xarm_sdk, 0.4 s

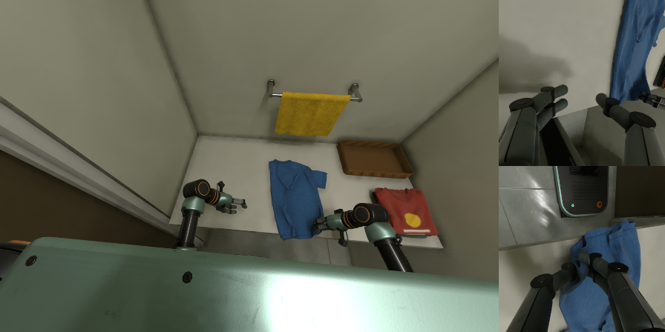R 311 -274 56, 2 34 -94, 3 94 34, 0, tips 0 -6 146, 12 1 147, -12 6 148. L 361 72 72, 7 -57 -82, 10 -81 58, 41, tips 0 29 145, 12 -28 147, -12 -29 146. Base. Head 5 57. Camera 121 5 790, 54 5 -84, 9 -100 0
right.set_servo_cartesian([310.5, -274.5, 56.4, 160.3, 0.5, 178.2])
right.set_gripper_position(0)
right.move_thumb(0.0, -5.7, 146.0)
right.move_index(11.5, 1.5, 146.5)
right.move_middle(-11.5, 6.0, 147.7)
left.set_servo_cartesian([361.2, 72.3, 72.3, 144.9, 0.1, 6.7])
left.set_gripper_position(275)
left.move_thumb(0.0, 29.4, 145.5)
left.move_index(11.5, -28.4, 146.6)
left.move_middle(-11.5, -28.7, 146.4)
base.move(0.0, 0.0, 0.0)
head.move(5.0, 57.0)

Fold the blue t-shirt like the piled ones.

right.set_servo_cartesian([313.7, -259.1, 53.5, 173.2, 0.3, 181.9])
right.move_thumb(0.0, 25.4, 125.8)
right.move_index(11.5, -21.4, 132.8)
right.move_middle(-11.5, -20.6, 133.0)
left.set_servo_cartesian([361.3, 72.1, 72.2, 144.9, 0.1, 6.7])
left.move_thumb(0.0, 29.5, 145.3)
left.move_index(11.5, -28.5, 146.6)
left.move_middle(-11.5, -28.3, 146.4)
base.move(0.0, 0.2, 0.0)
